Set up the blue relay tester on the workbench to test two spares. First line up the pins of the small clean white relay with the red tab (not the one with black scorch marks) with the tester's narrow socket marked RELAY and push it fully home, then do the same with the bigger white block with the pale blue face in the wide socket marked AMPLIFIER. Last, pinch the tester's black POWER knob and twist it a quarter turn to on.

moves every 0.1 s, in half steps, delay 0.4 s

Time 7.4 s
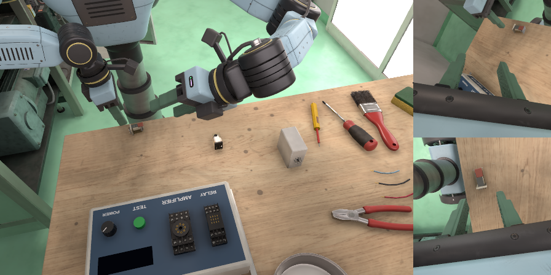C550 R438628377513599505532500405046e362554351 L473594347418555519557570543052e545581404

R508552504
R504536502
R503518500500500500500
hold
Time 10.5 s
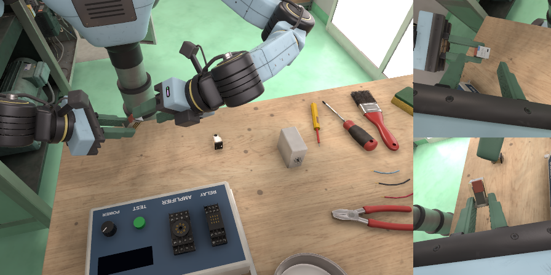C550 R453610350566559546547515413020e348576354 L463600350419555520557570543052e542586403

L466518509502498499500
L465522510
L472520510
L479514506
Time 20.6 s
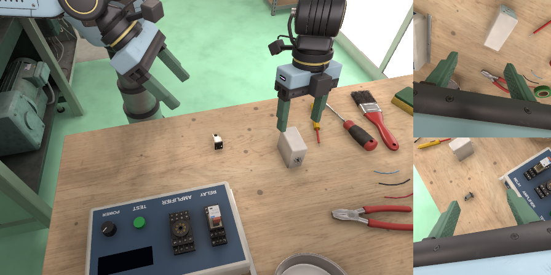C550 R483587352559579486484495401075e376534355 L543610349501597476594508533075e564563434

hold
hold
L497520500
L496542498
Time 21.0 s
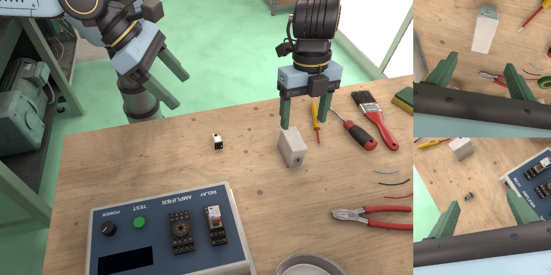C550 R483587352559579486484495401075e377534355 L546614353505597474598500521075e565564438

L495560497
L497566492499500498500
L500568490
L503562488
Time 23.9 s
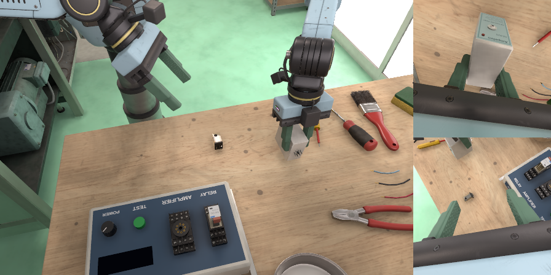C550 R484588352559579486484495401075e377534355 L543628349499598481596506526038e563568432

R504508499 L444486503532472534500
R504508499 L444488503532472534500
R506506498 L444486501530472535500
R506506498 L444484501530472535500
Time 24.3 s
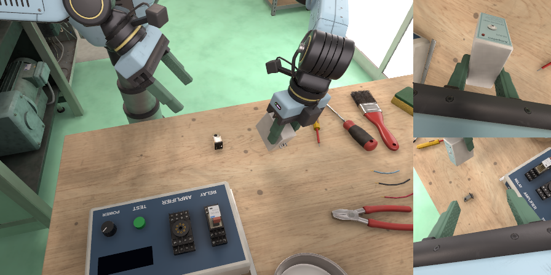C550 R485589352559579486484495401075e378535355 L533622350477597501586520547038e560567424

R504506499 L444482501532472534500
R503506500 L446482499532472534500
R503506500 L445482498532472534500e490514487
R504504499 L446482499532472534500
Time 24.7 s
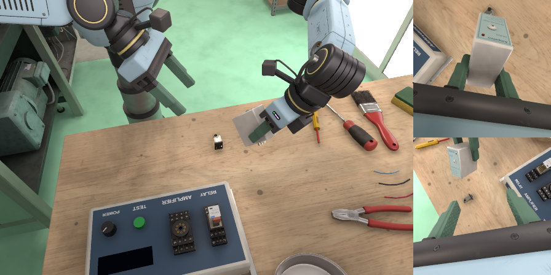C550 R486591351559579486484495401075e379536355 L521619350451586515567526569038e556570417

R504504499 L449480497530472535500
R503504500 L451482496529472533500
L458484495525476529500
R502502499 L466486496521482524500
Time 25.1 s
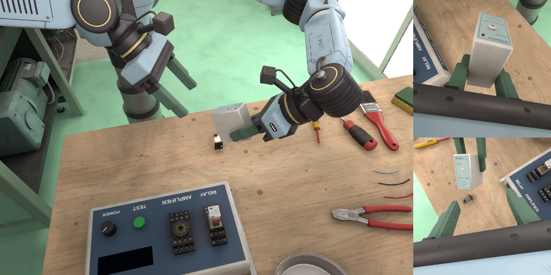C550 R487592351559579486484495401075e380537354 L508615350428566521544521587038e554574413

R502502499 L475490497515488516500
L483494498509492511500
L492496499505494506500
hold
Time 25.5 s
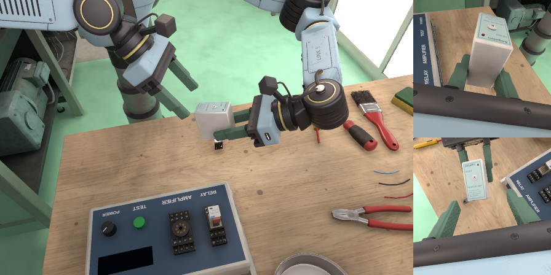C550 R487593351559579486484495401075e381537354 L499611349411543516522509597038e553579414

R501500502
hold
R502502499
R513514497502500499500
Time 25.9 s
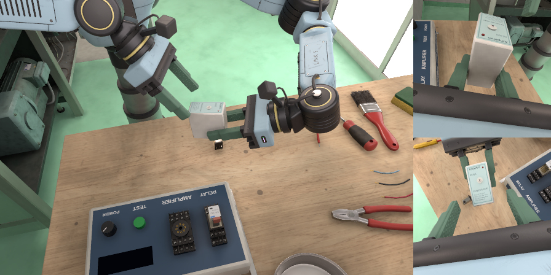C550 R487593351559579486484495401075e381537354 L495610349407535514516504599038e553581415

R526528495
R535540493
R537544491
R531538494
R522528495
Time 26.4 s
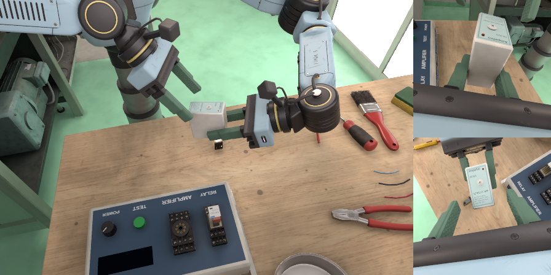C550 R490595350560579487484496401075e382539354 L495610349407535514516504599038e553581415

R512514499
hold
R500500500
R500500500500500500460
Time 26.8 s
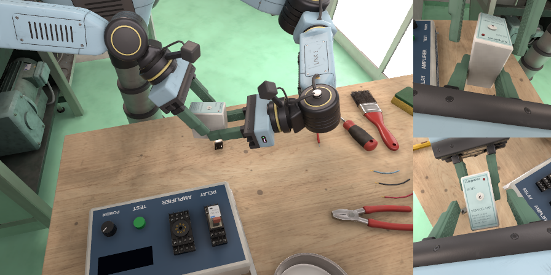C550 R497604349560579487484496401075e390545354 L495610349407535514516504599038e553581415

R500500500500500500460
R500500500500500500460
R500500500500500500460
R500500500500500500460
R500500500500500500490
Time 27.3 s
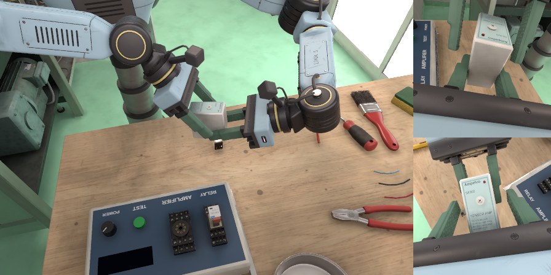C550 R498605349560579487484496401072e392546355 L495610349407535514516504599038e553581415

R498500501500500500490
R498500501500500500490
hold
hold
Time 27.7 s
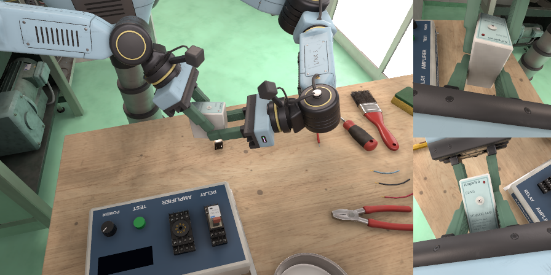C550 R498605349560579487484496401038e392546355 L495610349407535514516504599038e553581415

hold
hold
L500500500500500500524
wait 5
R494488499500502500500 L509496498
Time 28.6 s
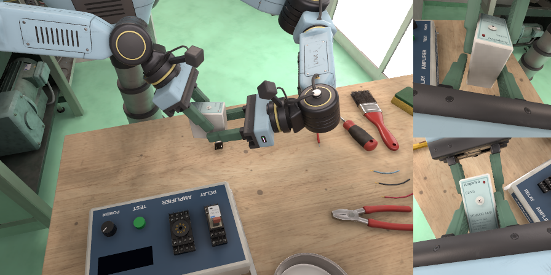C550 R497605349560579487484496401038e391546355 L495610349407535514516505599055e553581415

R480474498500506500500 L525490496
R469464484500518500500 L543484494
R463464460503532500500 L561478493
R468474436504544502500e489468506 L576476493
R475490417504552502500e509478508 L587478497
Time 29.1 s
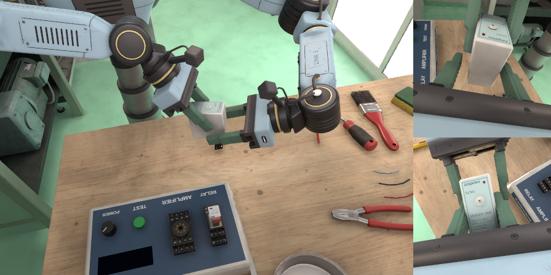C550 R497604349559579487483496401038e391546355 L496610349407535514516504599062e553581415

R481498408504556502500 L587482503
R481500405504558502500 L576488506
R480500406502558503500 L557492504
R479500409502558503500 L540496502
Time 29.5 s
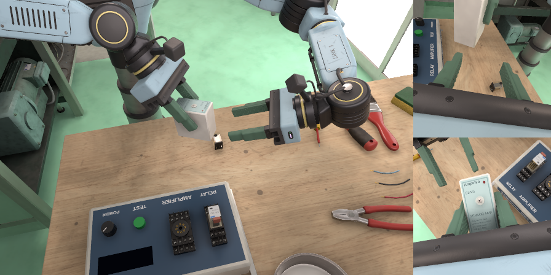C550 R490597341555580475462498408038e387539355 L509606347407535514516505599062e553578414

R478502411504558502500 L524498501
R479508412504556502500
R483524427504548502500
R486548450502538503500 L500500500
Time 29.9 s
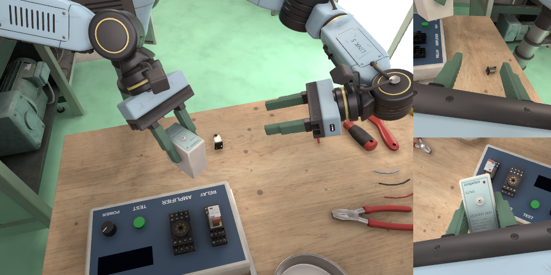C550 R486597320539582458427499432038e392539357 L525603348407535513516505599062e552576411

R492556473501526502500
R497548490500512500500
R500530497498504501500
hold
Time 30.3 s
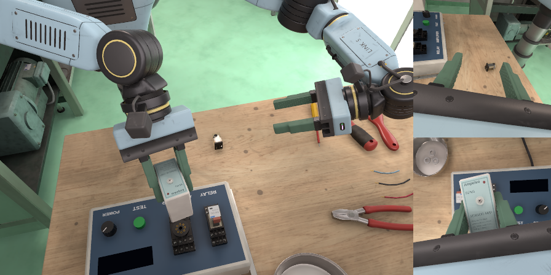C550 R482599302518584449406500467038e404545360 L528602348408536514516505599062e551575409

R501500502500500500500
hold
hold
R501502502
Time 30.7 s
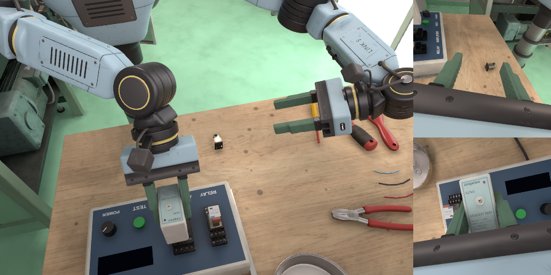C550 R481610298511585448402500479038e410552362 L529602348408536514516505599062e551575409

R503506500502500499500
R504510502
R506510501500500497500
R504510502
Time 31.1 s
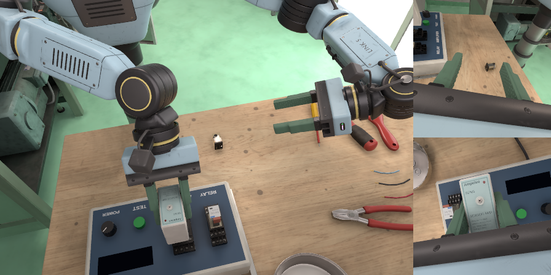C550 R481610298511585448402500480038e410552362 L528602348408536514516505599062e551575409

R503510500
R503510500
R502510499
R500510500
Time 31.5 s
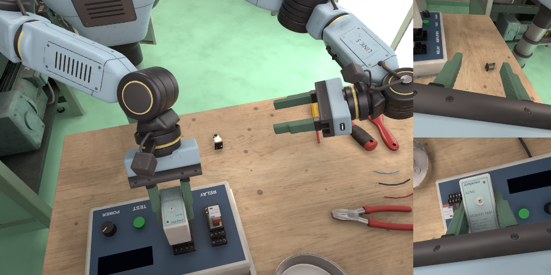C550 R482612298512585448402501480038e410554362 L528602348408536514516505599062e551575409

R498512501
R498512501
R500510500
R500512500
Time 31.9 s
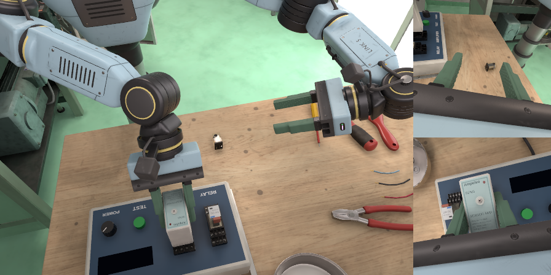C550 R482614298512585448402501480038e411555362 L529602348408536514516505599062e551575409

R500516500 L500500500
R500522500502500499500
R500526500
R500530500
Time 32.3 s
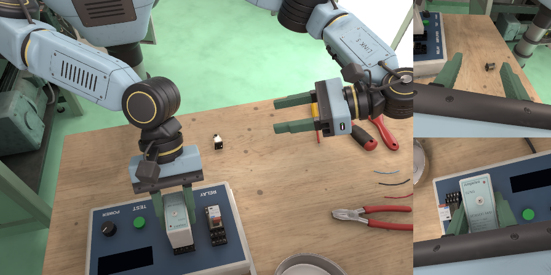C550 R482616298512585448402501480038e411556362 L528602348408536514516505599062e551575409

R500534500
R501540502
R501544502
R502502496500500500500
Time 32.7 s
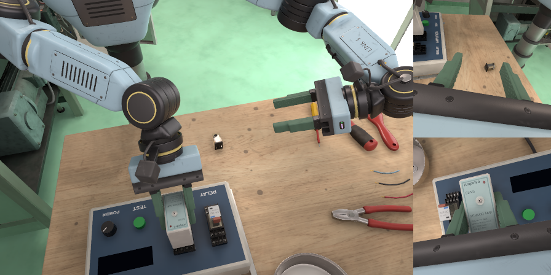C550 R482616298512584448402502480038e411557362 L528602349408536514516505599062e551575409

R502502499
hold
hold
hold
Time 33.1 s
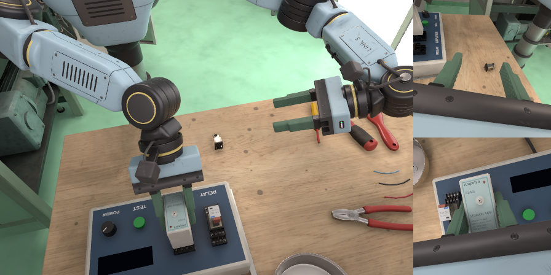C550 R482616298512584448402502480038e412557362 L528602349408536514516505599062e551575409

hold
R500496500
R500492500
R500490500
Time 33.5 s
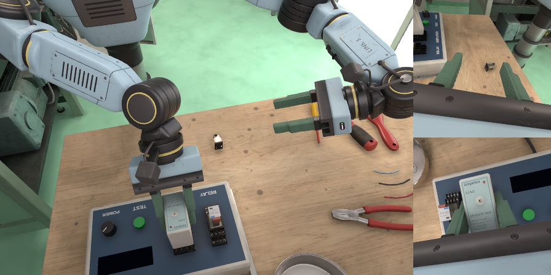C550 R482616298512585448402501480038e411557362 L528602348408536514516505599062e551575409

hold
hold
R498498501
hold
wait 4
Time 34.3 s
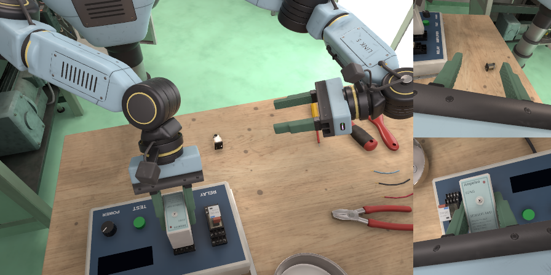C550 R482616298512585448402501480038e411557362 L529602348408536514516505599062e551575409

hold
hold
R498500501500500500524
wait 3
R501496502
R501478507
R499456511502500499500
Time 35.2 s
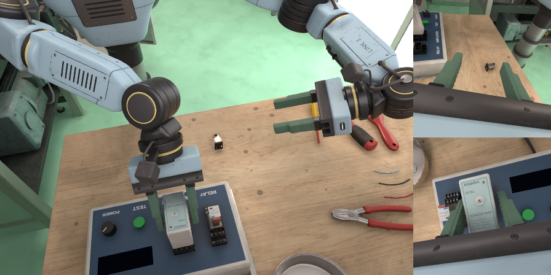C550 R482616298512585448402501480056e411556362 L528602348408536514516505599062e551575409

R495436517504502499500
R485428520507504499496
R459430519518508501500
R430440515530512502495
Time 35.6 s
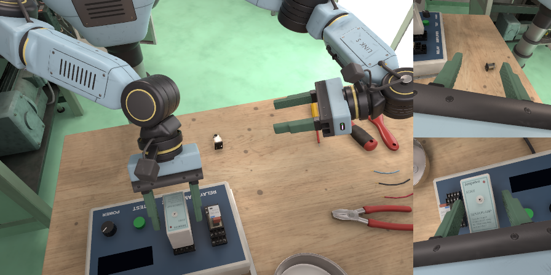C550 R482614298512585448402501480062e410555362 L528602348408536514516505599062e551575409

R406466503541516503500
R392494496547520504493
R394520495548522503500
R405538496544520504500
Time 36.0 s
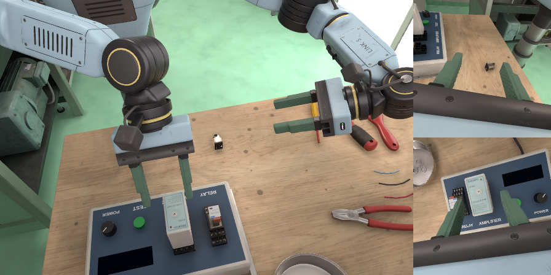C550 R478599302510588454401503483058e404545360 L529602348408535514516505599062e551575409

R433564497532514502500
R466586499518508501500
R487584500508504501500
R496568501
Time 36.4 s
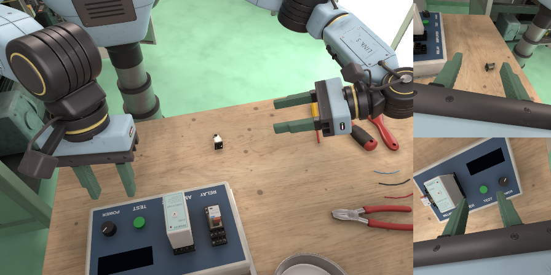C550 R456596302504598483400504498046e393544356 L528602348408536514516505599062e551575409

R498550501
R500534500501500502500
R500516500
hold
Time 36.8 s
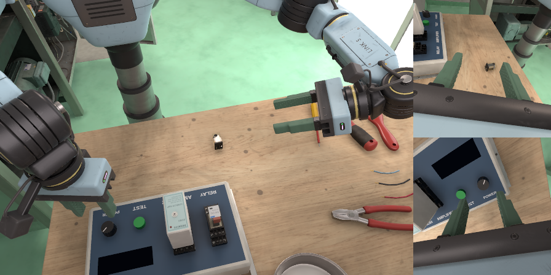C550 R446612301502600500400502506046e391554353 L528602348408536514516505599062e551575409

R500498500
hold
R502502499
R502514499497500500500
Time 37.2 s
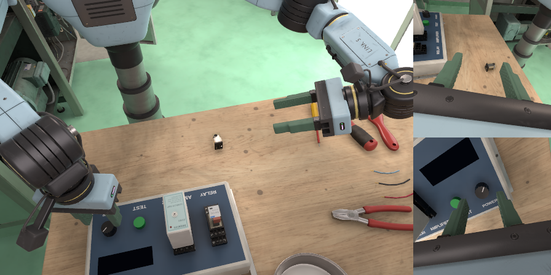C550 R446620302502600501400501506046e392559353 L528602348408536514516505599062e551575409

R500528497
R499534498498500501500
R500532497
R502526499
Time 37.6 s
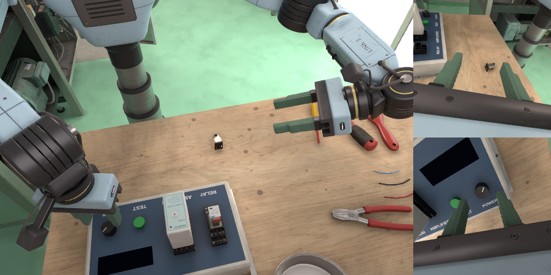C550 R446620301502600500400502506046e392559354 L528602348408536514516505599062e551575409

R500520500
R497512500
hold
R500500500
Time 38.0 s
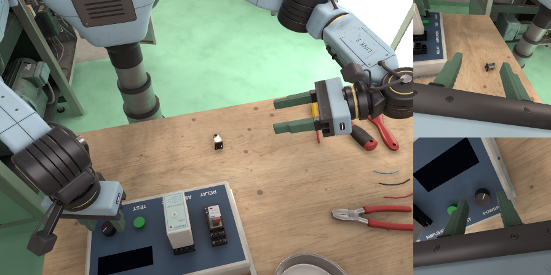C550 R446627301501600499400501506046e393562354 L528602348408536514516505599062e551575409

R500498500500500500460
R500498500500500500460
R500500500500500500460
hold
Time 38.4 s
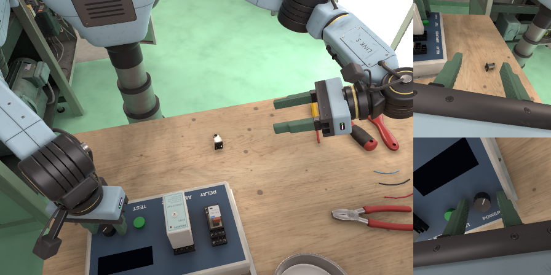C550 R446630301501600499400501506046e393564354 L528602348408536514516505599062e551575409

hold
hold
R502500499499510498500
R502500499499522498500
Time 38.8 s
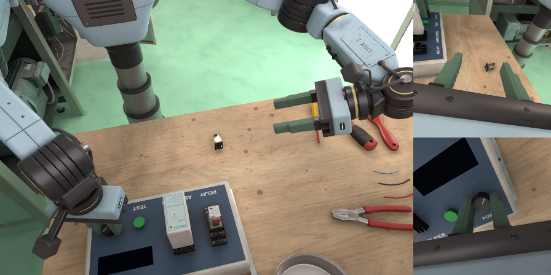C550 R446630301501600499400501506025e393564354 L528602348408536514516505599062e551575409

R502500499499534498500
R502500499499544498500
R502500499499552498500
R502500499499556498500
R502500499499558498500
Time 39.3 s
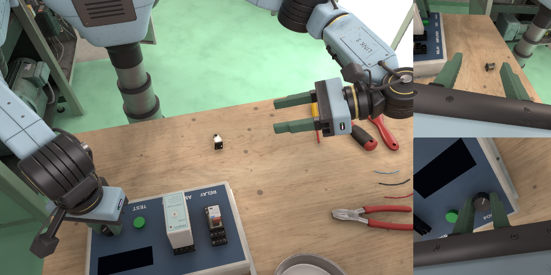C550 R446630301501600499401501514025e393564354 L528602348408536514516505599062e551575409

R502500499499558498500
R502500499499558498500
R500500500499558498500
R500500500499558498500
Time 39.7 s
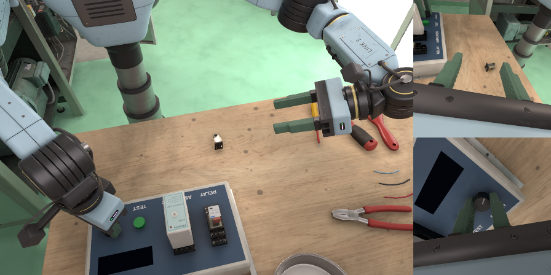C550 R446630301501600499413501549025e393564354 L528602348408536514516505599062e551575409

R500500500499558498500
R500500500499558498500
R500500500499556498500
R500500500499550498500
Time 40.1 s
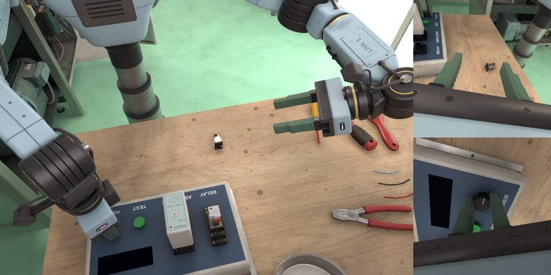C550 R446630301500600499442501582025e394563354 L528602348408536514516505599062e551575409

R500500500499542498500
R500500500500530500500
R500500500500520500500
R500500500500510500500
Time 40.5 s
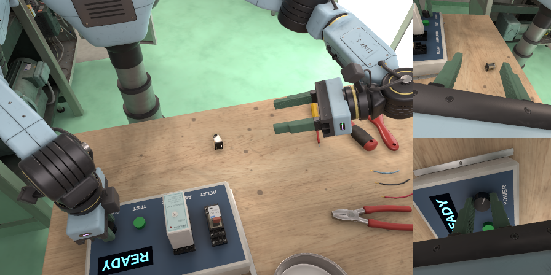C550 R446630301501600499482501598025e394563354 L528602348408536514516505599062e551575409

hold
hold
R500500500500504500521
hold
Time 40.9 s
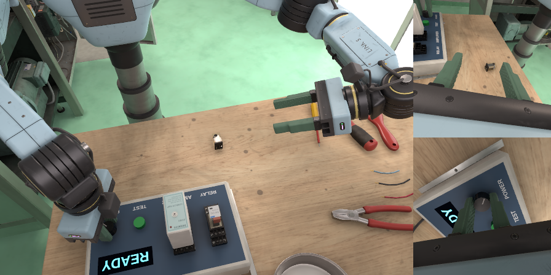C550 R446630301501600499506501600025e394563354 L528602348408536514516505599062e551575409

hold
hold
R500490500
R500470500
R499446508500500500506
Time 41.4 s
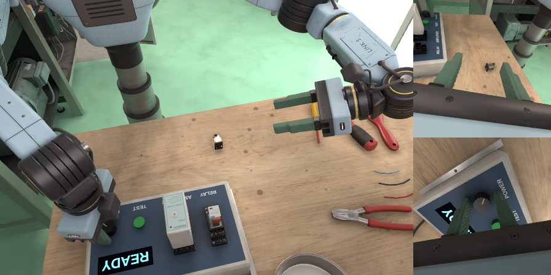C550 R446630301501600499508501600045e394563354 L528602348408536514516505599062e551575409

R498426520
R496424534500500500518e458438495
R494436548e450438498
R493454549500500500505
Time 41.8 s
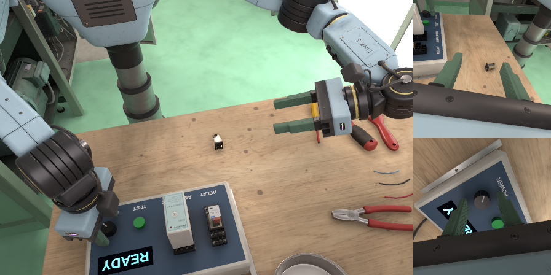C550 R446627301501600499508501600046e393561354 L528602348408536514516505599062e551575409

R494470538
R497482522
hold
hold
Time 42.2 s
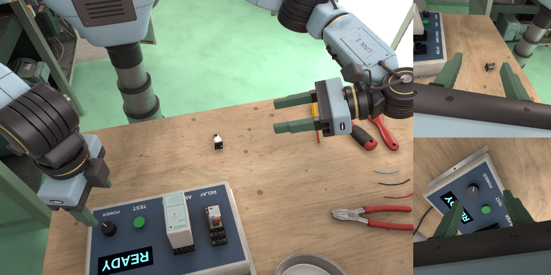C550 R445612308501600498508502600065e384549352 L528602348408535514516505599062e551575409

R500502500
hold
hold
R500500500
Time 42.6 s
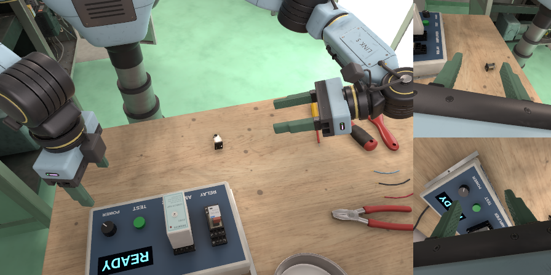C550 R444607314501600498508502600070e380544352 L528602348408536514516505599062e551576409

hold
hold
hold
hold
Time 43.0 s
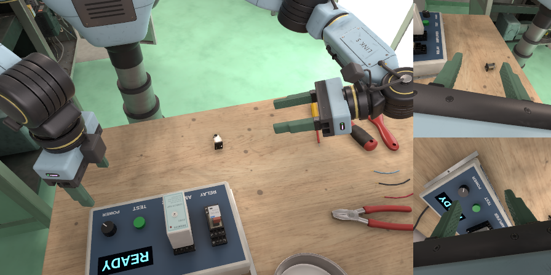C550 R444607314501600498508502600070e380545352 L528602348408536514516505599062e551576409

hold
hold
hold
hold
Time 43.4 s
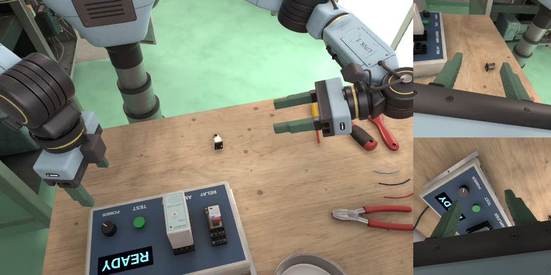C550 R444607314501600498508502600070e380545352 L528602348408536514516505599062e551576409

done
